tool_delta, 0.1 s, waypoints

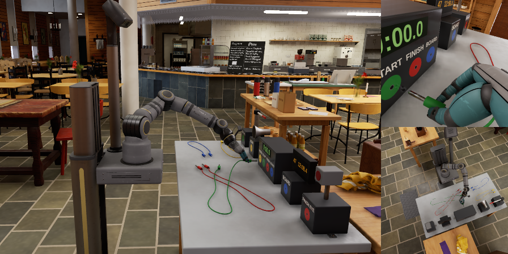R 288 529 1539, 57 82 6, 11 0 -99, 3, tips 15 27 104, 13 49 105, 6 38 53. Base. Camera 588, 0 23 97, 100 -2 0

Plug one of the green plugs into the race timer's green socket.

R505502510499500501497t501511496i502490497m500500500 B501500500
